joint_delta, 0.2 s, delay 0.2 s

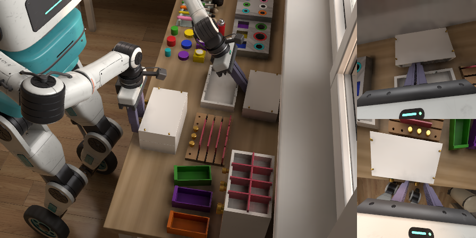R joints 94 17 -110 107 -95 71 76, 386 -27 70, 5 1 -100, 24 -97 1, 49. L joints 59 47 -78 91 -144 62 68, 612 299 22, 56 13 -82, 22 -98 0, 3. Torso joints 348. Base. Camera 871 -745 1090, -28 58 -76, 90 44 0

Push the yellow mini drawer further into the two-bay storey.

R500501500502498500502500 L502501501503501503499497 B500500500
